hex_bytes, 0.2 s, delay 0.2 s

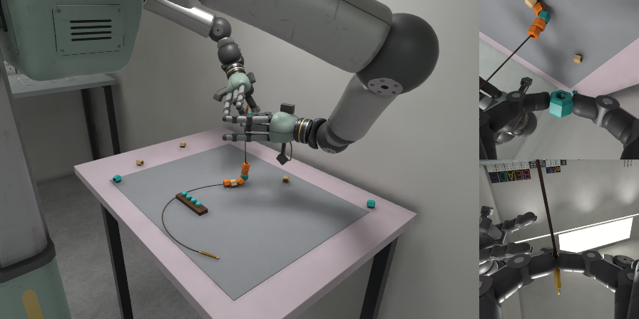R 17 292 855, -87 0 50, -50 -1 -87, 0, tips 0 -12 129, 23 87 141, 0 5 130, -23 82 144. L 36 333 984, 28 69 -67, 56 45 69, 16, tips 0 19 129, 23 -88 140, 0 -14 131, -23 -91 138. Base. Camera 487, 1 43 90, 100 -2 0

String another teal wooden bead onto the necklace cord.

800800800800800800FFF80080080080080080080080080080080080066F6298618D54EFAD1E7D8008008008007F17F5800800800800800800800800800
